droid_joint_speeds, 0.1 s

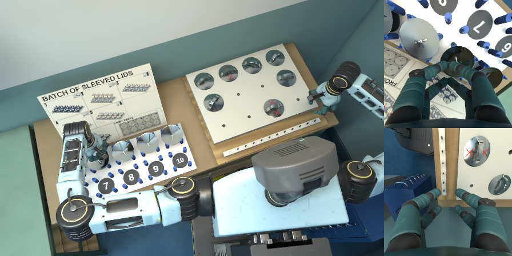R joints 60 74 -56 121 86 -98 30, 401 -301 1007, 0 0 -100, 97 26 0, 25, tips 19 -21 131, 19 21 131, -19 20 131, -19 -21 131. L joints 54 104 -75 99 96 -69 -50, 324 557 922, 0 -1 -100, -71 71 -1, 0, tips 19 8 130, 19 -8 131, -19 -6 130, -19 5 130. Torso joints 732. Base. Camera -45 227 2057, 36 -3 -93, -10 -100 0

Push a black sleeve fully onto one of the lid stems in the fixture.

[0.00, 0.00, 0.00, 0.00, 0.00, 0.00, 0.00, 0.77, 0.000, 0.000, 0.000, 0.000, 0.000, 0.000, 0.000, 0.000, 0.000, 0.000, 0.000, 0.000, -0.03, -0.21, -0.04, -1.11, 0.31, -0.09, -0.97, 1.00, 0.000, 0.000, 0.000, 0.000, 0.000, 0.000, 0.000, 0.000, 0.000, 0.000, 0.000, 0.000, 0.000, 0.000, 0.000, 0.00]
